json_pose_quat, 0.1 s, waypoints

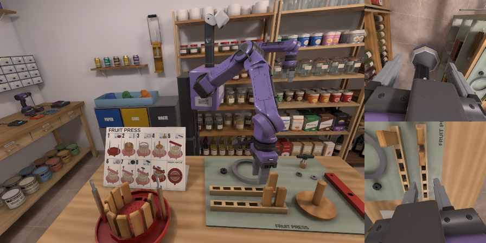R 356 -627 184, -1 0 -100, 37 -93 0, 35. L 545 215 368, 0 0 -100, 22 -98 0, 94. Base. Camera 291 -1161 625, -34 85 -40, 94 34 -7
{"right": {"position": [0.356, -0.627, 0.184], "rotation": [0.001, -0.982, -0.187, 0.005], "gripper": 0.035}, "left": {"position": [0.545, 0.215, 0.368], "rotation": [0.000, -0.994, -0.109, -0.001], "gripper": 0.094}, "base": [0.000, 0.000, 0.000]}

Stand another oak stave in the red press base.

{"right": {"position": [0.394, -0.613, 0.158], "rotation": [-0.001, -0.992, -0.122, -0.001]}, "left": {"position": [0.544, 0.215, 0.368], "rotation": [0.000, -0.994, -0.110, 0.000]}}
